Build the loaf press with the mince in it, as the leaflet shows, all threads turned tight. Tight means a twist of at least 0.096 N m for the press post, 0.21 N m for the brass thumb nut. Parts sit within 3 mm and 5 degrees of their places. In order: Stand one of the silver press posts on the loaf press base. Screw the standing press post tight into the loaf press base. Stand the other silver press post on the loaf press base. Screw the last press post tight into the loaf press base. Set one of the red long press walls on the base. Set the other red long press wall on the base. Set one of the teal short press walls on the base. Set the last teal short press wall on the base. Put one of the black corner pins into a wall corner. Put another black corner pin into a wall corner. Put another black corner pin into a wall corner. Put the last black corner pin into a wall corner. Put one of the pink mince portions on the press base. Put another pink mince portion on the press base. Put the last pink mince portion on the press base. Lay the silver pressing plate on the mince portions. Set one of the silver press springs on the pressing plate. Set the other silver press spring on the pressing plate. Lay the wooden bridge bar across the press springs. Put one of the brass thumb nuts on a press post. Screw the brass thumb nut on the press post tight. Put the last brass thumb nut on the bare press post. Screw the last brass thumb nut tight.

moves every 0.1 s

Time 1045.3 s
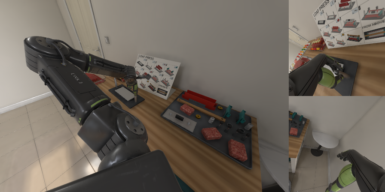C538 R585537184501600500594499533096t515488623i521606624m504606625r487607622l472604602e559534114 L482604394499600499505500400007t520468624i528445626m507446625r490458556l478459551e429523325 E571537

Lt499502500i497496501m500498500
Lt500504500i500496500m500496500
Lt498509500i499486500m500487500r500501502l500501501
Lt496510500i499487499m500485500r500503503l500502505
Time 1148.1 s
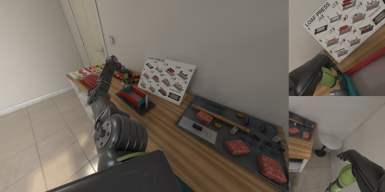C538 R585536184501600500594499533096t515488623i521606624m504606625r487607622l472604602e559533115 L467602430505600500428503431002t515465624i516440625m506455563r490457557l478458551e441580346 E571537

L501502498
L501502499
L501504500
L501505500
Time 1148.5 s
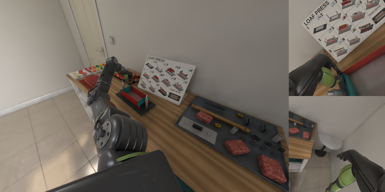C538 R585536184501600500594499533096t515488623i521606624m504606625r487607622l472604602e559533115 L467604430505600500428503431002t515465624i516440625m506455563r490457557l478458551e441581345 E571537

L501505500
L501504500
L501504499
hold
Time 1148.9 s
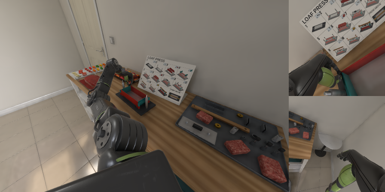C538 R585536184501600500594499533096t515488623i521606624m504606625r487607622l472604602e559533115 L467606430505600500428503431002t515465624i516440625m506455563r490457557l478458551e441581345 E571537

hold
L501498500
hold
hold
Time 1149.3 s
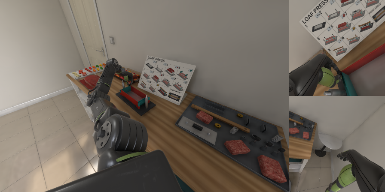C538 R585536184501600500594499533096t515488623i521606624m504606625r487607622l472604602e559533115 L467606430505600500428503431002t515465624i516440625m506455563r490457557l478458551e441581345 E571537

hold
Lt500498499i500503499
Lt500501500i500499500
Lt500503500i500497500
Lt500503500i500497500
hold
Lt500503500i499498500m500500502r500500502l500501501
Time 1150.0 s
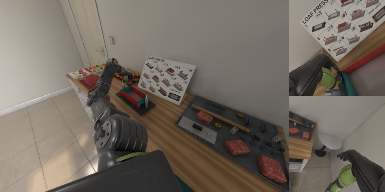C538 R585536184501600500594499533096t515488623i521606624m504606625r487607622l472604602e559533115 L467606430505600500428503431007t515468624i516437625m506455563r490457557l478458551e441581345 E571537

L502491499t500505500i499496500m500499504r500500504l501502505
L503480498m500501504r500502506l500501504
L512477492m500503506r500501504l500501503
L523481484m500502505l500500502e499505498
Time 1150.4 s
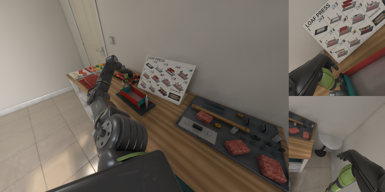C538 R585536184501600500594499533096t515488623i521606624m504606625r487607622l472604602e559533114 L469600429505600500428503431013t515473624i515433625m507457568r490459562l478460555e441580345 E571537

L536487476m500501504r500500502e497511494
L546492469500499500500r500500502l501500502e495514491
L551495464m500500502r500500502e495511492
L553497463l500500502e498508495
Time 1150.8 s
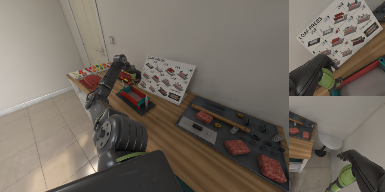C538 R585536184501600500594499533096t515488623i521606624m504606625r487607622l472604602e559533115 L487596417504600500428503430013t515473624i515433625m507458572r490459564l479460558e439585342 E571537

L553498463499499500500m500499502r500501501l500500502e500504498
L553499464e503501502
L553499464r500501501e504497505
L553499463500500499500e507493508
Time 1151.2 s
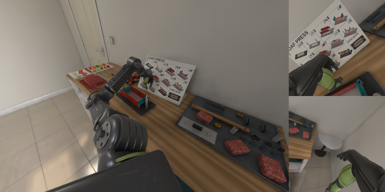C538 R585536184501600500594499533096t515488623i521606624m504606625r487607622l472604602e559533115 L506596403503600500429502430013t515473624i515433625m507457574r490459565l478461560e440585343 E571537

L552500463e510489511
L552500464500499500500e513484515
L552501464e519479519
L553501463e524474521
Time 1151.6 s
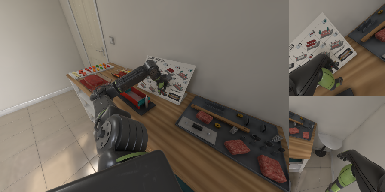C538 R585536184501600500594499533096t515488623i521606624m504606625r487607622l472604602e559533115 L529596387502600500430502429013t515473624i515433625m507457574r490460566l478460560e445578349 E571537

L552501463
L551501464
L551501464500499500500
L552501463
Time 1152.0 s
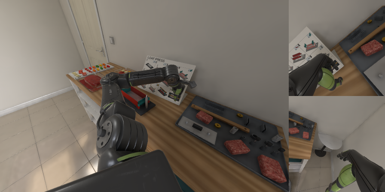C538 R585536184501600500594499533096t515488623i521606624m504606625r487607622l472604602e559533115 L553597370501600500430501428013t515473624i515433625m507457574r490460566l478460560e460562358 E571537

L552501463
L552502464499499499500
L551502463
L551501463
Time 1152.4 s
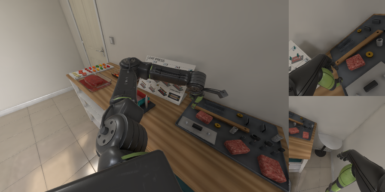C538 R585536184501600500594499533096t515488623i521606624m504606625r487607622l472604602e558533115 L575599354501600500431501427013t515473624i515433625m507457574r490460566l478460560e485545362 E571537

L551501463500499500500
L551502463
L551502464e562486477
L550502464e558489473
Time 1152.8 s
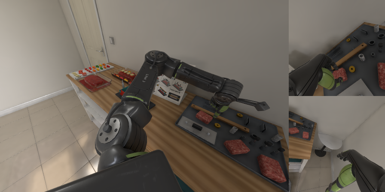C538 R585536184501600500594499533096t515488623i521606624m504606625r487607622l472604602e558533115 L598600339500600499432500426013t515473624i515433625m507457574r490460566l478460560e512537355 E571537

L550501464500499500500e556494469
L550502463e554501466
L549502464e550505463
L548502466e545505460
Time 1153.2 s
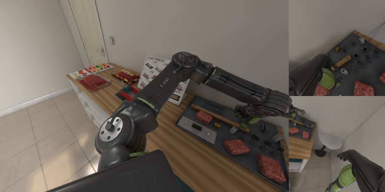C538 R585536184500600500594499533096t515488623i521606624m504606625r487607622l472604602e558533115 L620602323499600499433499426013t515473624i515433625m507457574r490460566l478460560e536537341 E571537

L541501471501500499500e537507463
L530501478501499499500
L517500487
L506499496
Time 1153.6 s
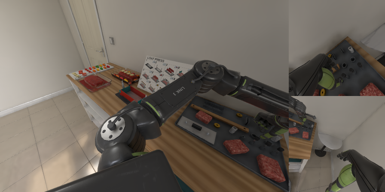C538 R584537184500600500594499533096t515488623i521606624m504606625r487607622l472604602e558533115 L634603313499600500434499425013t515473624i515433625m507457574r490460566l478460560e548540328 E571537

hold
hold
hold
L499499500
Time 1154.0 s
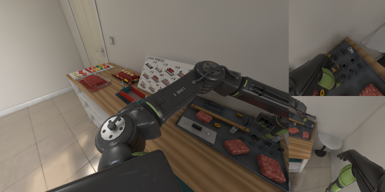C538 R584536184501600500594499533096t515488623i521606624m504606625r487607622l472604602e558533115 L634603313500600500434500425013t515473624i515433625m507457574r490460566l478460560e549540327 E571537

hold
L497499501
hold
hold
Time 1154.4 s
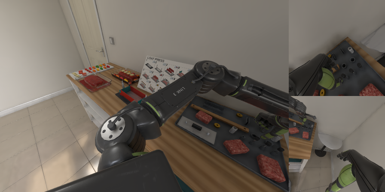C538 R584537184500600500594499533096t515488623i521606624m504606625r487607622l472604602e558533115 L634603313500600500434500425013t515473624i515433625m507457574r490460566l478460560e548540328 E571537

hold
hold
L497508500
L496517499500501500500t500497500i500504500
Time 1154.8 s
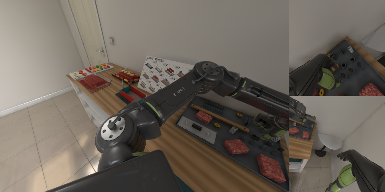C538 R584537184500600500594499533096t515488623i521606624m504606625r487607622l472604602e558533115 L633605313500600500434500425013t515473624i515433625m507457574r490460566l478460560e548541328 E571537

L497520500
L498517501i500504500
L498510501t500497500i500504500
Li500504500
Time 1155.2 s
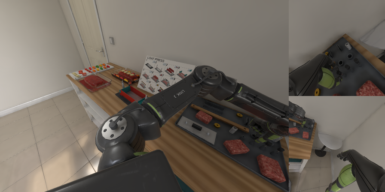C538 R584537184500600500594499533096t515488623i521606624m504606625r487607622l472604602e558533115 L633611313500600500433500426008t515470624i515437625m507457574r490460566l478460560e549545329 E571537

Lt500497500i500504500
Lt500497500i500504500
Li501505500
Lt500501500i500501499
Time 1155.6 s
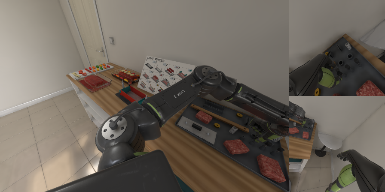C538 R584537184500600500594499533096t515488623i521606624m504606625r487607622l472604602e558533115 L633611313500600500433500426004t515468624i516441626m507457574r490460566l478460560e549545329 E571537

Lt501495499i501506498m500500499r500500499l501500499
L499499501t501488497i502511496m500500497r500500497l501500497
L500499501t501485495i502513495
Li502513495m500500497r500500497
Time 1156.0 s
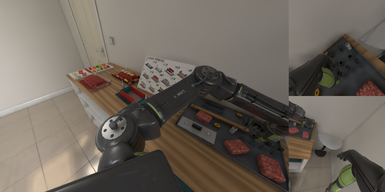C538 R584537184500600500594499533096t515488623i521606624m504606625r487607622l472604602e558533115 L633611313500600500433500426002t515466624i516442625m507457571r490460563l479460557e549545329 E571537

Lt502485495i503515495m500500497r500500497l501500498
Lm500500497l501500498
Lt502485495i502515494m500500497r500500497l500500498
L498497500i501516494m500500497r500500497l500500498
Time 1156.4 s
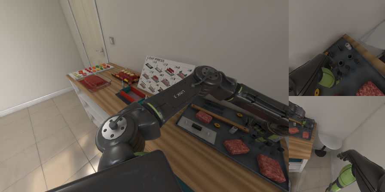C538 R584537184500600500594499533096t515488623i521606624m504606625r487607622l472604602e558533115 L633611313500600500433500426001t515466624i516443625m507456568r490460560l479460555e549545328 E571537

L498490500m500500497l500500498
L498481501m500500497r500499498l500499498e498489499
L496474503e495485501
L491471505t503484495m500499498r500499498l500499498e491483505
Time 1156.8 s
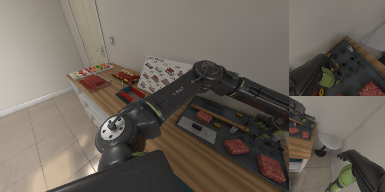C538 R584536184500600500594499533096t515488623i521606624m504606625r487607622l472604602e558533115 L632603314500600500433500426002t515466624i516443625m507456565r490459558l479459552e547540329 E571537

L478475513
L465482522
L455488529499501500500t502484495m500499499r499498499l500499499
L449491531
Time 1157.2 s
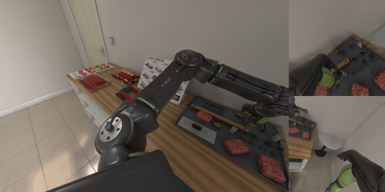C538 R584536184500600500594499533096t515488623i521606624m504606625r487607622l472604602e558533115 L617596323501600500432500426002t515466624i516443625m507455563r490458556l478458551e535535340 E571537

L447493531500501501500e452495534
L447495531500501501500e449498531
L448496531e445504529
L447496532500501501500e443509525
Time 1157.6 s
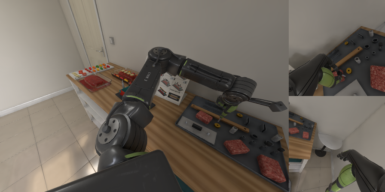C538 R585536184500600500594499533096t515488623i521606624m504606625r487607622l472604602e558533115 L594594336500600500431500427002t515466624i516443625m507454563r490457556l478458551e513535354 E571537

L448496531e440514522
L447497532500501501500e439519517
L447498531e439524512
L447498531500501500500
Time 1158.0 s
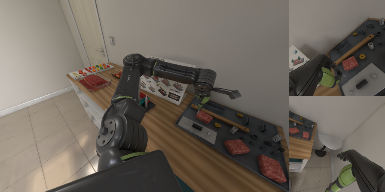C538 R585536184500600500594499533096t515488623i521606624m504606625r487607622l472604602e558533115 L572593350500600500430500428002t515466624i516443625m507454563r490457556l478458551e486543361 E571537

L448498531500501500500
L448499531
L448499531500501501500
L448499531
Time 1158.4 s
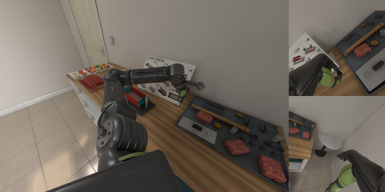C538 R585536184500600500594499533096t515488623i521606624m504606625r487607622l472604602e559533115 L553593361501600500429500429002t515466624i516443625m507454563r490457556l478458551e461561359 E571537

L448499531e459545479
L448499531500501501500e465543476
L448499531e471537475
L449500531500501501500e475529476
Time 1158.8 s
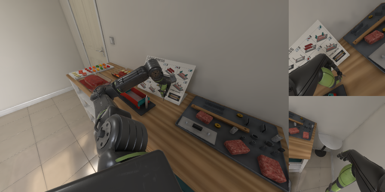C538 R585536184501600500594499533096t515488623i521606624m504606625r487607622l472604602e559533115 L527593377501600499428500430002t515466624i516443625m507454563r490457556l478458551e445579348 E571537

L450500530e480523478
L452500529e485518481
L461500524500501501500e489512486
L472500518e494507492
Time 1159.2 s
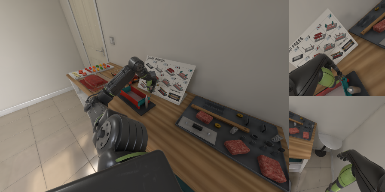C538 R585536184501600500594499533096t515488623i521606624m504606625r487607622l472604602e559533115 L508593388501600499427500432002t515466624i516443625m507454563r490457556l478458551e438588340 E571537

L486499509
hold
hold
L501499499
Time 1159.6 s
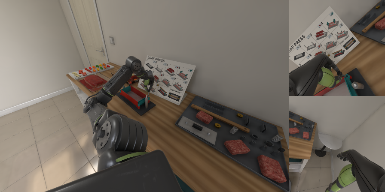C538 R585536184501600500594499533096t515488623i521606624m504606625r487607622l472604602e559533115 L506593389500600499427500432002t515466624i516443625m507454563r490457556l478458551e437588339 E571537

L501500499501500500500
L501501499504500499500
L502502499507500498500
L502504499505500498500
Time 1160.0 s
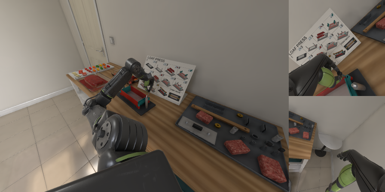C538 R585536184501600500594499533096t515488623i521606624m504606625r487607622l472604602e559533115 L506594389502600505427504432002t515466624i516443625m507454563r490457556l478458551e436590337 E571537

L501505499
L501505500
L501505500
L501505500
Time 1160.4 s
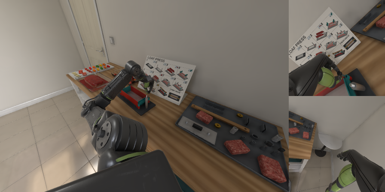C538 R585536184501600500594499533096t515488623i521606624m504606625r487607622l472604602e559533115 L506596390503600506427506432002t515466624i516443625m507454563r490457556l478458551e435591336 E571537

L501505499
L501505499
L501506500
L501505501
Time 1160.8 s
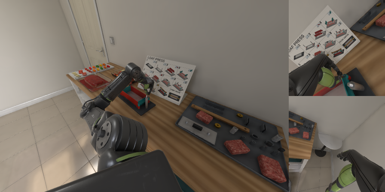C538 R585536184501600500594499533096t515488623i521606624m504606625r487607622l472604602e559533115 L506599390502600506427506432002t515466624i516443625m507454563r490457556l478458551e434592335 E571537

L501505501
L501505500e501505498
L501504500
L502503501
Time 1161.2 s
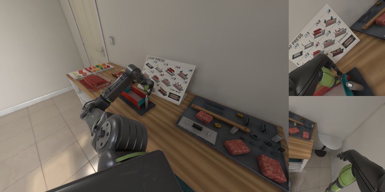C538 R585536184501600500594499533096t515488623i521606624m504606625r487607622l472604602e559533115 L506601390503600506427506432002t515466624i516443625m507454563r490457556l478458551e435593334 E571537

L501503501
L500502500501500500500
L500502500
L501503499
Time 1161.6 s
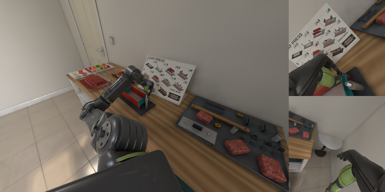C538 R585536184501600500594499533096t515488623i521606624m504606625r487607622l472604602e559533115 L506603390503600507427506432002t515466624i516443625m507454563r490457556l478458551e434594333 E571537

L501504499
L501504499
L501505499
L501505499
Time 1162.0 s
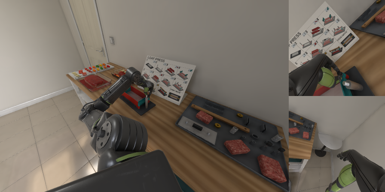C538 R585536184501600500594499533096t515488623i521606624m504606625r487607622l472604602e559533115 L506605390503600507427506432002t515466624i516442625m507454563r490457556l478458551e434594332 E571537

L500505500
L500504500
hold
hold
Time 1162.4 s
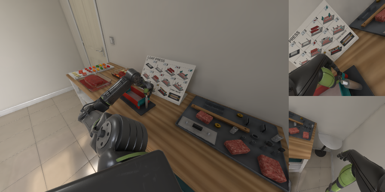C538 R585536184501600500594499533096t515488623i521606624m504606625r487607622l472604602e559533115 L506606390503600507427506432002t515466624i516442626m507454563r490457556l478458551e433595331 E571537

L501500500
hold
Lt501490497i502511496
Lt500498499i500503499
Lt500502500i500498500
Lt500504500i500497500
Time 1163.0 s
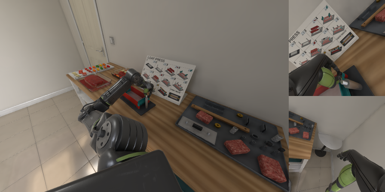C538 R585536184501600500594499533096t515488623i521606624m504606625r487607622l472604602e559533115 L506606390503600507427507432004t515467624i516441626m507454563r490457556l478458551e433595331 E571537

Lt500505500i499496500
Lt500504500
Lt500503500
hold
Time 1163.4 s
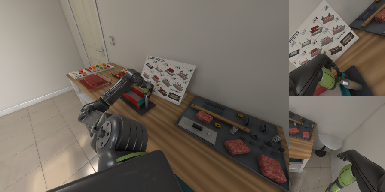C538 R585536184501600500594499533096t515488623i521606624m504606625r487607622l472604602e559533115 L506606390503600507427507432010t516471624i515437626m507455563r490457556l478458551e433595331 E571537

L501496500t500505501i500495500m500501503r500501502l500501502
L502486499t499506501r500501504l500501503e504497506
L506478497t499504501m499501507r501503505l501502506e507494511
L517478491t500499500m499501504r500501506l501501504
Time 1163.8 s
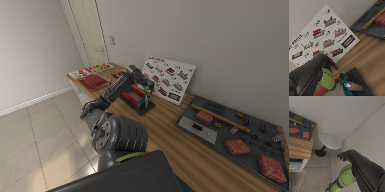C538 R585536184501600500594499533096t515488623i521606624m504606625r487607622l472604602e559533115 L508600389503600507427507432017t515476625i515432626m506456568r490460560l478460555e435594333 E571537

L529484483499500500500t500498500m500500502
L542489475m500501504r500499503l500500502
L550493470499499500500r500500502e518481525
L553496467r500500502l500500502e525475528
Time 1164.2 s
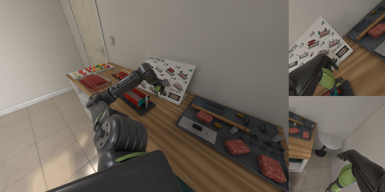C538 R585536184501600500594499533096t515488623i521606624m504606625r487607622l472604602e559533115 L526596378502600505428505431014t515474625i515432626m506457572r490460564l478460558e440586342 E571537

L553498467m500500502e528468529
L553500467499499500500m500499502r500500501e533461530
L553500467l501501501e537454529
L553500468e544447526
